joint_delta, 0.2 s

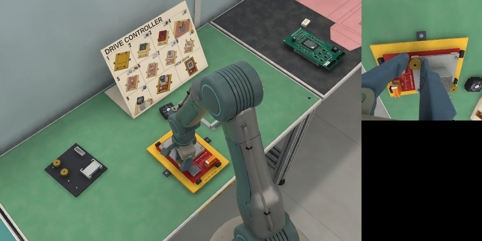R joints 9 27 129 -3 18 100, 462 -73 51, 10 -3 -99, 95 -28 11, 31. Torso joints 175. Base. Camera -120 407 1273, 46 -38 -80, -63 -78 1

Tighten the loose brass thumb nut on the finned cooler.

R507499499593505151500 B500500500
